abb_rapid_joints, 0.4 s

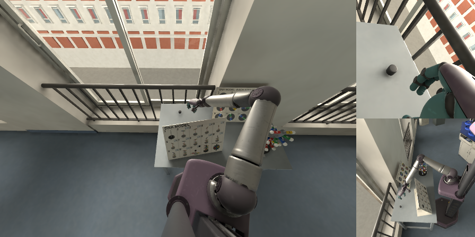R joints 4 73 35 83 -24 7 -35, 578 276 104, -1 0 -100, 51 86 0, 41, tips 15 19 125, 24 75 125, 7 75 125, -10 40 66, -22 39 59. Torso joints 833. Base. Camera 7 178 922, 47 18 -86, 36 -93 0
MoveAbsJ [4.0,73.0,35.4,82.8,-24.2,6.6,-34.7], vmax, fine, tool0;
g_MoveTo 41.5;
Set_thumb [14.7,18.7,124.7];
Set_index [23.6,74.9,125.2];
Set_middle [6.6,75.5,125.1];
Set_ring [-9.9,40.3,65.7];
Set_little [-21.6,39.2,59.4];
Set_torso [832.5];
Set_base [0.0,0.0,0.0];

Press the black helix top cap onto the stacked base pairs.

MoveAbsJ [-6.9,83.1,36.8,67.5,-25.4,11.0,-36.3], vmax, fine, tool0;
Set_thumb [14.8,18.8,124.7];
Set_index [23.5,75.4,125.2];
Set_middle [6.6,75.5,125.0];
Set_ring [-9.9,40.2,65.8];
Set_little [-21.4,39.3,59.4];
